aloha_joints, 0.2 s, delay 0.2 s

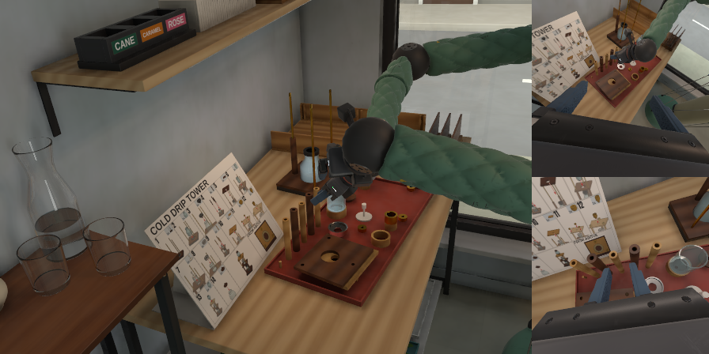R joints 83 6 -100 86 -140 90 -74, 871 168 170, 66 -25 -71, -35 -94 0, 32. L joints 92 77 -83 95 134 -72 -62, 760 487 431, 17 -75 -64, -97 -22 0, 110. Torso joints 762. Camera 710 1385 927, 21 -85 -49, -98 -20 -9
[1.602, 1.336, -1.453, 1.664, 2.340, -1.254, -1.088, 1.00, 1.455, 0.106, -1.742, 1.497, -2.450, 1.573, -1.294, 0.29, 0.762]

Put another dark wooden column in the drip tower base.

[1.602, 1.335, -1.453, 1.667, 2.338, -1.251, -1.086, 1.00, 1.446, 0.005, -1.725, 1.383, -2.448, 1.569, -1.314, 0.29, 0.763]
